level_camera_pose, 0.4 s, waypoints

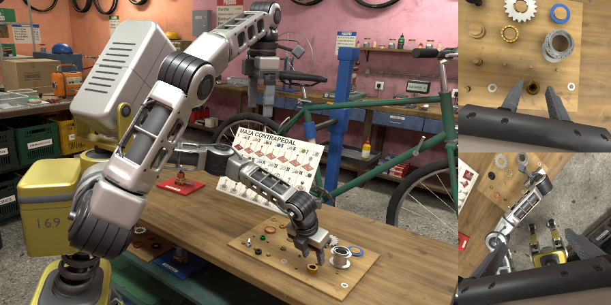R 79 164 883, 0 100 0, 23 0 -97, 110. L 261 597 910, 31 91 29, 68 0 -74, 43. Base. Camera 661, 1 31 95, 100 -3 0
R520541471500600500523500403110 L565649478531591529568500426043 B500500500

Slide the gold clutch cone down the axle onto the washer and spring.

L565657478531591529568500427043
